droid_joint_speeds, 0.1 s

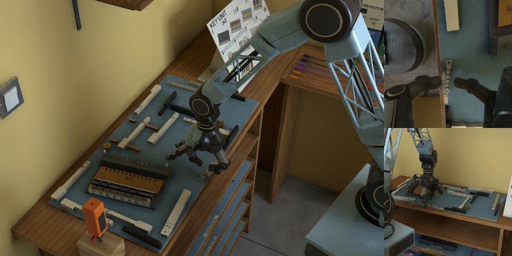R joints -17 25 -3 122 3 34 3, 582 135 44, 0 0 -100, 99 15 0, 23, tips 0 -24 158, 30 120 161, 0 22 160, -30 122 159. Torso joints 444. Camera -124 1021 1223, 49 -57 -67, -76 -65 0

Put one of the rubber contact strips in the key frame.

[0.02, 0.11, 0.01, -0.01, 0.01, -0.10, -0.02, 0.85, 0.000, 0.000, 0.000, 0.000, 0.000, 0.000, 0.000, 0.000, 0.000, 0.000, 0.000, 0.000, -0.001]
